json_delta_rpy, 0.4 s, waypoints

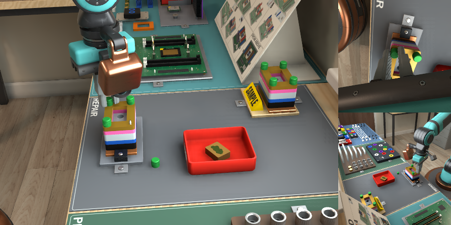R 479 290 81, 0 0 -100, 67 74 0, 14. Camera 851 -328 506, -31 78 -55, 94 35 -3

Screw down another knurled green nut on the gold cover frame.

{"arm": {"position": {"x": 0.0, "y": 0.0, "z": 0.7}, "rotation": {"roll": 0.0, "pitch": 0.0, "yaw": -28.4}, "grip": 0.00}}
